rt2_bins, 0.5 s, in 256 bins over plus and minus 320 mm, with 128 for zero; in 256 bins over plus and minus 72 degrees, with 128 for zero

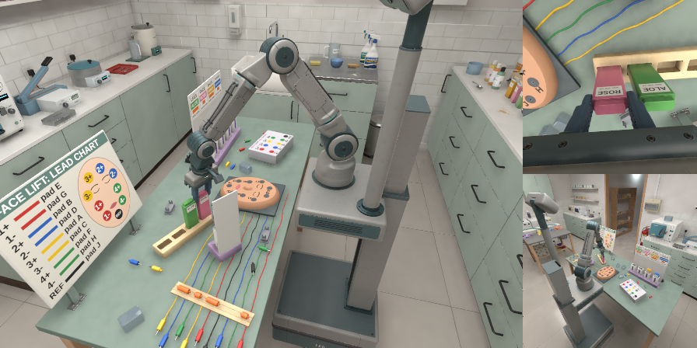R 500 251 130, 16 -8 -98, 41 91 -1, 45. Base. Camera 61 1022 831, 22 -78 -58, -96 -27 -1

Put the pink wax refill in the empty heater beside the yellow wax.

0 132 110 153 128 128 132 173 128 128 128
